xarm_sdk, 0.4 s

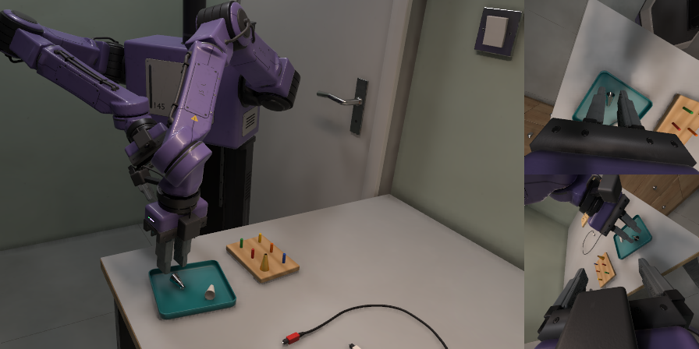R 459 168 133, 49 76 -43, 48 -64 -60, 94. L 583 236 45, -7 -13 -99, -90 43 1, 24. Camera 1211 600 527, -87 -29 -39, -34 94 7
right.set_servo_cartesian([459.1, 167.7, 133.4, -125.9, -42.7, -6.4])
right.set_gripper_position(850)
left.set_servo_cartesian([583.3, 236.2, 44.8, 179.7, -8.4, -115.4])
left.set_gripper_position(221)

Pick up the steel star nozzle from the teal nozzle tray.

right.set_servo_cartesian([459.0, 167.9, 133.3, -126.0, -42.7, -6.3])
left.set_servo_cartesian([582.9, 233.9, 24.9, 179.8, -8.3, -115.3])
